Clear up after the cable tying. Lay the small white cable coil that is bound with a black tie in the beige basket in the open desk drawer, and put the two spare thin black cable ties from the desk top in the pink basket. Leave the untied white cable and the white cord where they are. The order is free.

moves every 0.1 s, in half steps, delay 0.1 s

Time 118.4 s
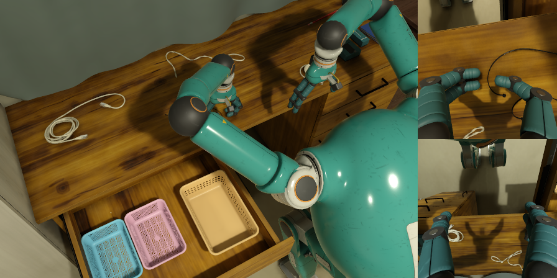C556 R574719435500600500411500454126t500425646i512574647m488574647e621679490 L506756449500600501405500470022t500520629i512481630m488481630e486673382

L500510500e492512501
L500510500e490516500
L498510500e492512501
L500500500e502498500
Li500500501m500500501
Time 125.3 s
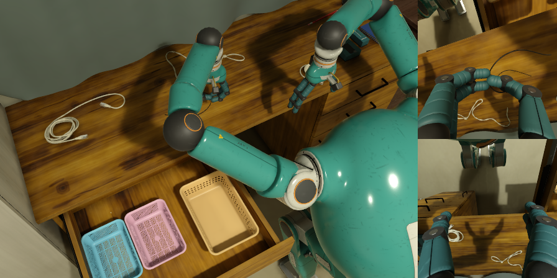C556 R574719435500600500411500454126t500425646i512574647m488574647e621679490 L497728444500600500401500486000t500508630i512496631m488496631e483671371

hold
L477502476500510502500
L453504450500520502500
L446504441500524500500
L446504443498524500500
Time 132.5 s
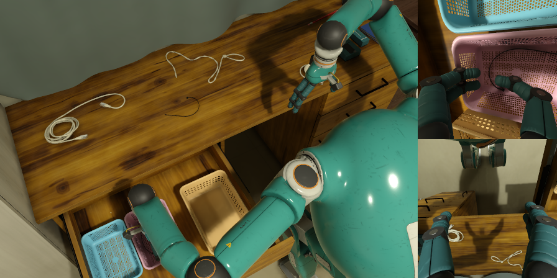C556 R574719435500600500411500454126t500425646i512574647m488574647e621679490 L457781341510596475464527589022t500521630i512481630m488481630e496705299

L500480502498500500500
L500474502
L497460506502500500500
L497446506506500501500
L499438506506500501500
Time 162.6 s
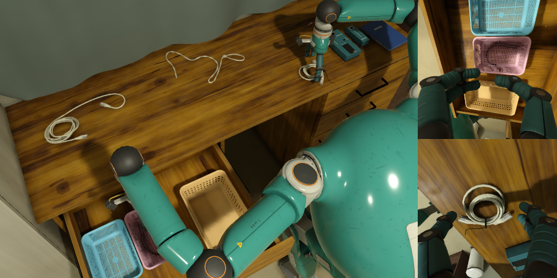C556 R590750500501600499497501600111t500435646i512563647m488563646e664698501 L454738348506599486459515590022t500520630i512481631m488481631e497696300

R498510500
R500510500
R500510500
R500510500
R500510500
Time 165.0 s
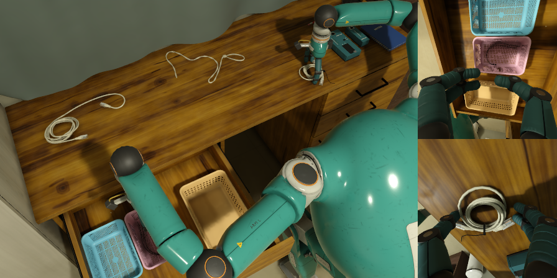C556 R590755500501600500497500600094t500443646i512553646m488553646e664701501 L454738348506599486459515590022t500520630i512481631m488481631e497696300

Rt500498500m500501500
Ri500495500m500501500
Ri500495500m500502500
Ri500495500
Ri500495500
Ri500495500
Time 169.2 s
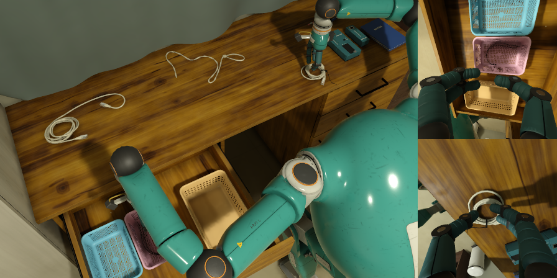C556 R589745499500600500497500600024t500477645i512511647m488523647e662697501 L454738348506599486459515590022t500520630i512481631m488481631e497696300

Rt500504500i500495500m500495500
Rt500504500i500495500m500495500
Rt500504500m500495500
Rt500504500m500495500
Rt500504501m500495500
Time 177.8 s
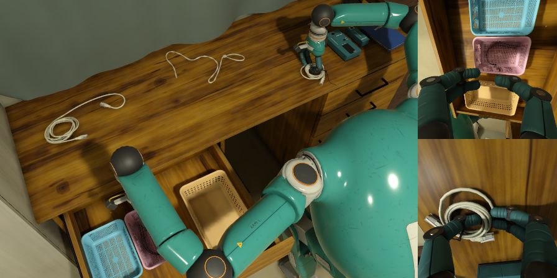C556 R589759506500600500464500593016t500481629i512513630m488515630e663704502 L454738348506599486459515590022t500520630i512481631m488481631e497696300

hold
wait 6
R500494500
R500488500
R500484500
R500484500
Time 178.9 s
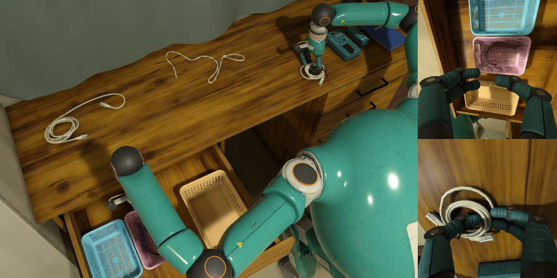C556 R589758506500600500464500593014t500482629i512513631m488513630e663704502 L454738348506599486459515590022t500520630i512481631m488481631e497696300

R500482500
R500482500t500504498i500496498m500497499
R500482500
R500482500
R498480500
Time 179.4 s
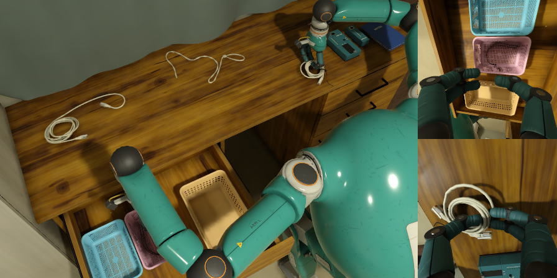C556 R589753506500600500464500593013t500482629i512512630m488512630e663702501 L454738348506599486459515590022t500520630i512481631m488481631e497696300

R498478500t500505498
R498476498t500504499i500498500m500500501
R496474497
R496472499i500497499
R496474499m500499499
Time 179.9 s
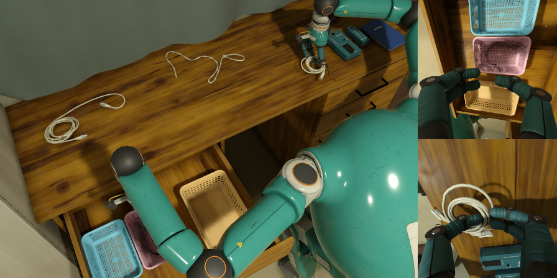C556 R589747506500600500464500593012t500483630i512512631m488512631e662700501 L454738348506599486459515590022t500520630i512481631m488481631e497696300

R496484499
hold
hold
R484496485
R466492473500500502500
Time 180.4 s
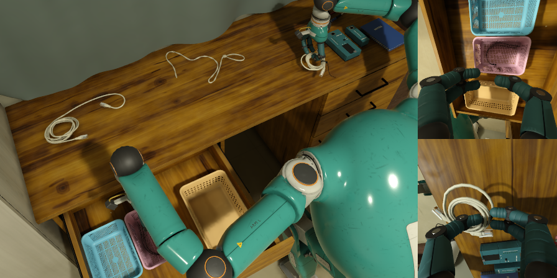C556 R588743506500600500464500593012t500483630i512512630m488512630e661698501 L454738348506599486459515590022t500520630i512481631m488481631e497696300

R456492467
R454494467497500504500e459492502
R451494464e458492500
R447496460497500504500e456494499
R440498455497498506500
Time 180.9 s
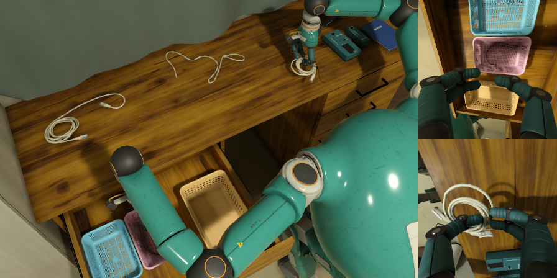C556 R576742497498600499464500593012t500483630i512512630m488512630e651697501 L455738348506599486459515590022t500520630i512481631m488481631e497696300

R436498452495498505500
R434498452495500505500
R433500449497500508500
R433500447497498508500
R433500449495498505500
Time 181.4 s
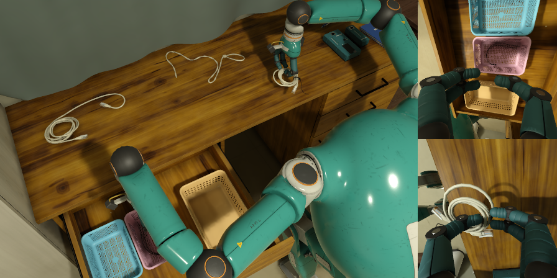C556 R559741484493600495463502593012t500483630i512512630m488512630e635697500 L454738348506599486459515590022t500520630i512481631m488481631e497696300

R433500449495498505500
R433500449497498508500
R431500447497500508500t500504497m500500501e441494475
R431500447497500506500
R433500449497498506500
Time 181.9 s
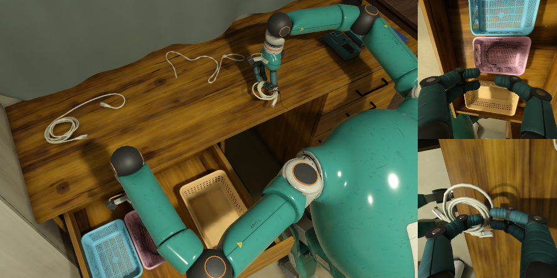C556 R539741469488599492461503592012t500483630i512512630m488512630e617697494 L454738348506599486459515590022t500520630i512481631m488481631e497696300

R433500449497498508500
R433498449497498508500
R433500447495498505500
R433500447495500505500
R433500447497500508500
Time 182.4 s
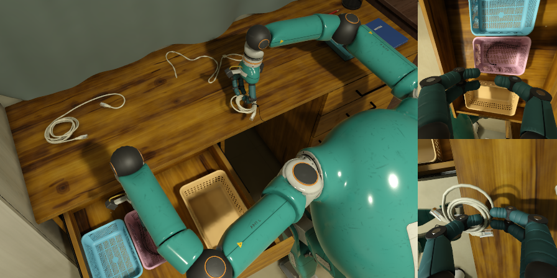C556 R521741454483598488460504591012t500483630i512512631m488512631e601698483 L454738348506599486459515590022t500520630i512481631m488481631e497696300

R437500446497498508500
R442502445497498506500m500499499
R446502441497500506500
R453502438497500506500
R459504437497500506500
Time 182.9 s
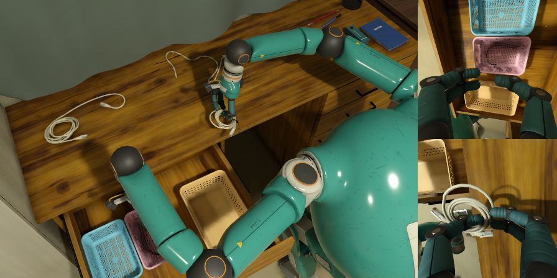C556 R504742439478596485459505591012t500483630i512512631m488512631e587698469 L454738348506599486459515590022t500520630i512481631m488481631e497696300

R463504436
R468506430499498504500
R473506427499498504500
R476506430497500504500
R481508426497500504500
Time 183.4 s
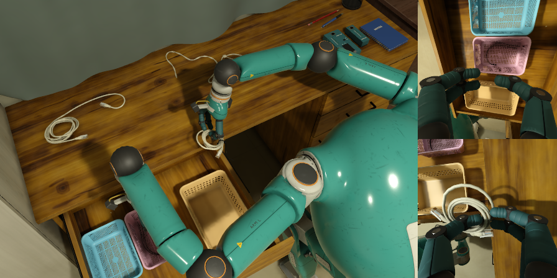C556 R494743420475595483458505590012t500483630i512512631m488512631e578698454 L454738348506599486459515590022t500520630i512481631m488481631e497696300

R484510429
R490510430500500502500
R496512433497500504500
R502514434
R509516439
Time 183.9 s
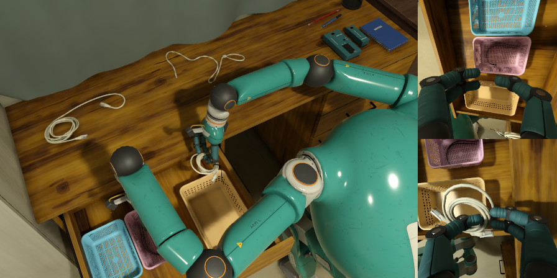C556 R490746400473594481458506590012t500483630i512512631m488512631e574699442 L454738348506599486459515590022t500520630i512481631m488481631e497696300

R515518442
R519520442
R521520442
R520522450
R516528462
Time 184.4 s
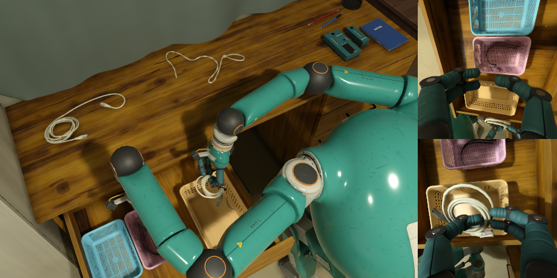C556 R494751383472594481458506590012t500483630i512512631m488512631e572701436 L454738348506599486459515590022t500520630i512481631m488481631e497696300

R512534475
R508536485
R503522492
R500508498
hold
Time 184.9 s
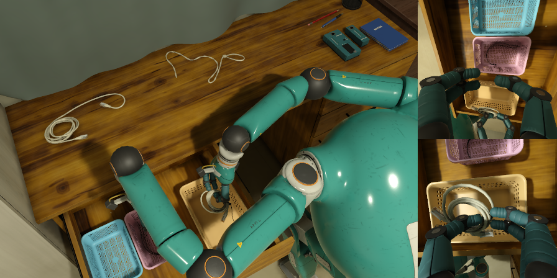C556 R497759377472594481458506590012t500483630i512512631m488512631e572704435 L454738348506599486459515590022t500520630i512481631m488481631e497696300

hold
R500516500
R500534500
R502542500
R502542500
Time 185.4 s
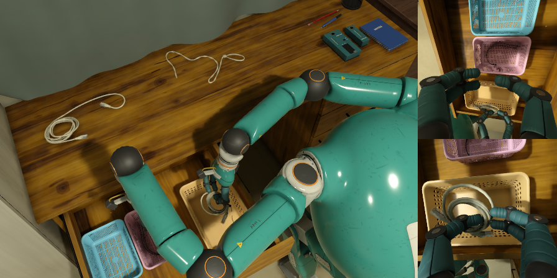C556 R497763377472594481458506590012t500483630i512512631m488512631e571707435 L454738348506599486459515590022t500520630i512481631m488481631e497696300

R500540500
R500540498
R500538500500498498500
R500534500m500500501
R500526500
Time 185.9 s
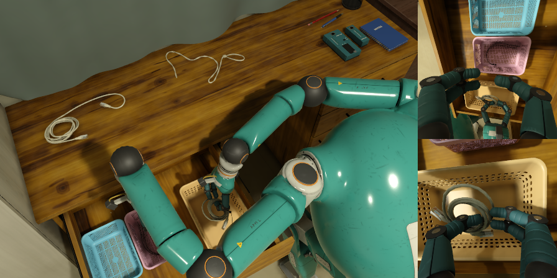C556 R497775377473594481457506590012t500483630i512512631m488512631e571713434 L454738348506599486459515590022t500520630i512481631m488481631e497696300

R500524500
R500520500
R500518500
R500518500
R500518500
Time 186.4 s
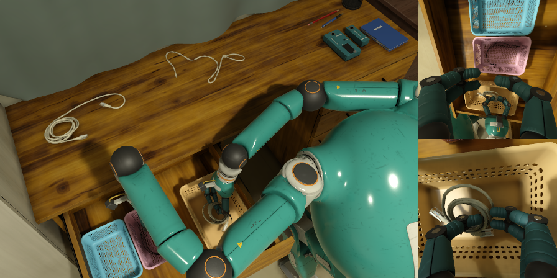C556 R497781377473595481457506590012t500483630i512512631m488512631e571716434 L454738348506599486459515590022t500520630i512481631m488481631e497696300

R500518500
R500516500
R500510500
hold
hold
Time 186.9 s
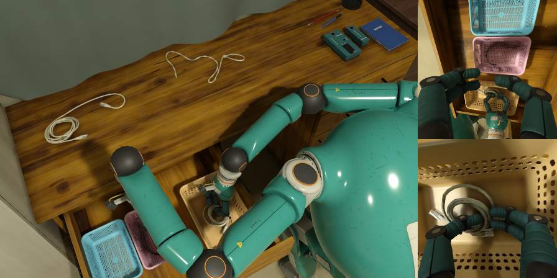C556 R497786377473595481457506590012t500484630i512513631m488512631e571719433 L454738348506599486459515590022t500520630i512481631m488481631e497696300

hold
R500500500t500502499i500498500
Rt500499500i500499500
Rt500498500i500502500m500502500
Rt500497500i500503500m500503500
Rt500496500i500505500m500505500
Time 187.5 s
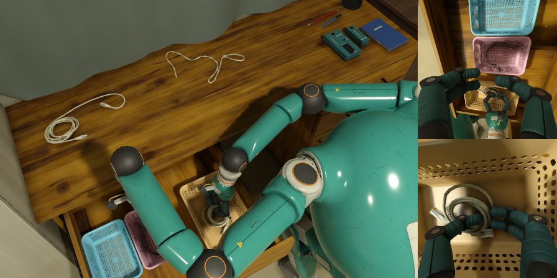C556 R497786377473595481457506590014t500482630i512513631m488513632e571719433 L454738348506599486459515590022t500520630i512481631m488481631e497696300

Rt500492500i500509500m500510500
Rt500495499m500509499
Rm500506499
hold
hold
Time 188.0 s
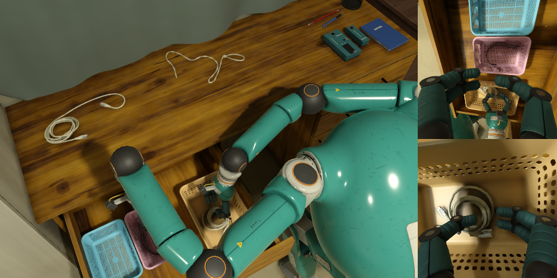C556 R497786377473594481457506590031t500475629i512523631m488523631e571719433 L454738348506599486459515590022t500520630i512481631m488481631e497696300

Rt500500501
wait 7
R500496500
R502490500
R502484502500502502500
R502482502
R502478502
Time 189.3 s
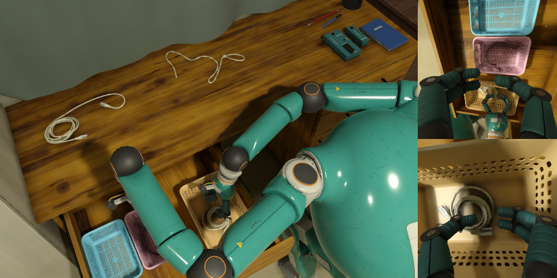C556 R498784377473594481457506590031t500475630i512523631m488523631e571718434 L454738348506599486459515590022t500520630i512481631m488481631e497696300

R504470503
R506460503
R507450505
R507444507
R507442509
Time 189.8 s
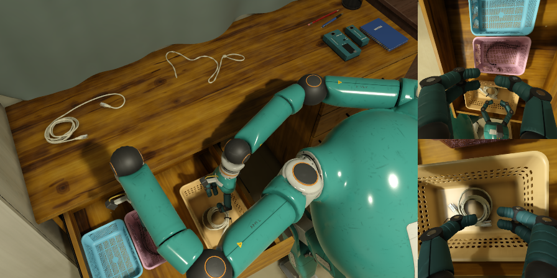C556 R499774378472594481458505590031t500475630i512523631m488523631e572712437 L454738348506599486459515590022t500520630i512481631m488481631e497696300

R508440513
R509442518
R511444524
R510442528
R509442534
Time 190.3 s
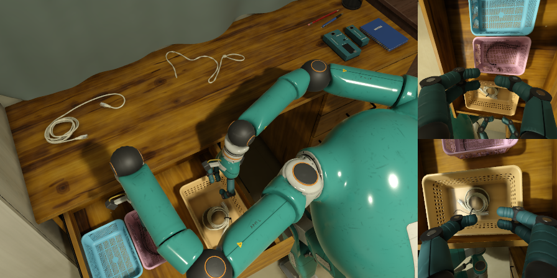C556 R501757382472594481458505590031t500475630i512523631m488523631e573703443 L454738348506599486459515590022t500520630i512481631m488481631e497696300

R511444536
R511444536
R510444538
R508456529
R504480513
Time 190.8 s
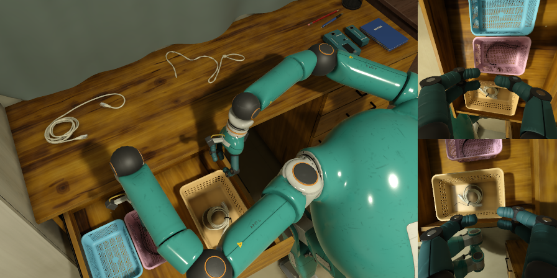C556 R504741392472594481458506590031t500475630i512523631m488523631e577695451 L454738348506599486459515590022t500520630i512481631m488481631e497696300

R502496502
hold
hold
hold
hold
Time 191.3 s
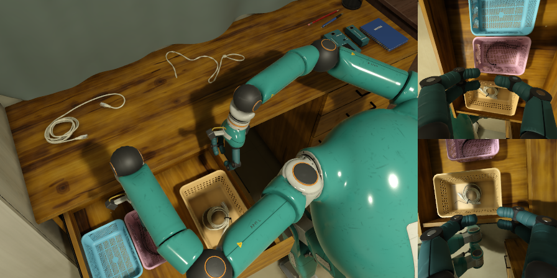C556 R505739394472594481458506590031t500475630i512523631m488523631e578694452 L454738348506599486459515590022t500520630i512481631m488481631e497696300

hold
hold
hold
hold
hold
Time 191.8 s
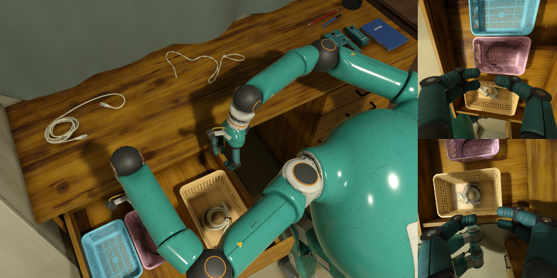C556 R505739394472594481458506590031t500475630i512523631m488523631e578694452 L454738348506599486459515590022t500520630i512481631m488481631e497696300

done
